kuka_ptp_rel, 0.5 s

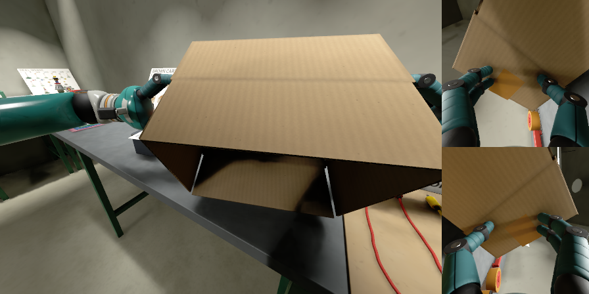R joints 36 44 -16 79 136 -75 -81, 487 -152 188, 1 100 1, 5 -1 100, 74, tips 0 -46 145, 12 45 147, -12 45 147. L joints 39 49 -26 79 146 -70 -86, 486 148 187, 2 -100 1, -6 -1 -100, 74, tips 0 46 145, 12 -45 146, -12 -45 147. Torso joints 477. Base. Head 12 27. Camera 198 19 260, 87 19 -45, 21 -98 0

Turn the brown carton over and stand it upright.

R: PTP_REL {A1 -1.08, A2 -0.11, A3 -3.52, A4 -3.27, A5 1.87, A6 0.39, A7 13.57}
R: GRIP(74.5)
L: PTP_REL {A1 -0.12, A2 -0.98, A3 -4.19, A4 -3.80, A5 1.94, A6 -0.38, A7 13.53}
L: GRIP(72.1)
